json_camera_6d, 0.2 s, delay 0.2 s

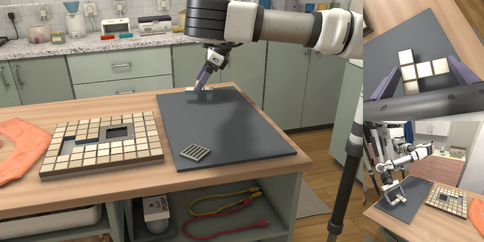R 61 -133 1037, -47 76 45, 9 -46 88, 93. Base. Camera 426, -5 -89 -45
{"arm": {"position": [0.061, -0.133, 1.037], "rotation": [-0.878, -0.456, -0.146, 0.092, -0.460, 0.883], "gripper": 0.093}, "base": [0.000, 0.000, 0.000]}

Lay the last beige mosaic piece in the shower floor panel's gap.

{"arm": {"position": [-0.014, -0.107, 0.975], "rotation": [-0.824, -0.563, 0.064, 0.367, -0.443, 0.818], "gripper": 0.083}, "base": [0.000, 0.000, 0.000]}
